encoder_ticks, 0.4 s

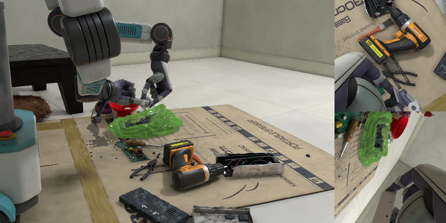R joints 42 14 -92 78 -75 -48 24, 457 112 226, 96 -6 -27, 4 99 -11, 34, tips 11 7 123, 24 81 123, 7 33 78, -8 29 71, -17 30 61. L joints 39 18 -30 86 38 -90 33, 469 88 235, -73 -24 -64, -67 7 74, 3, tips 15 -30 122, 17 -63 122, 7 -33 70, -8 -29 64, -17 -31 56. Torso joints 7. Camera 131 -955 530, 35 89 -29, 94 -35 3
2530,2209,1002,2940,1190,1503,2320,34,11,7,123,24,81,123,7,33,78,-8,29,71,-17,30,61,2496,2253,1711,3024,2482,1021,2421,3,15,-30,122,17,-63,122,7,-33,70,-8,-29,64,-17,-31,56,7

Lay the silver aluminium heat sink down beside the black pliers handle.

2529,2210,1001,2940,1191,1504,2321,19,27,48,111,21,34,110,7,31,73,-8,28,65,-16,31,57,2513,2251,1714,3019,2487,1008,2421,0,18,-52,114,20,-41,115,7,-33,70,-8,-29,63,-17,-31,57,7
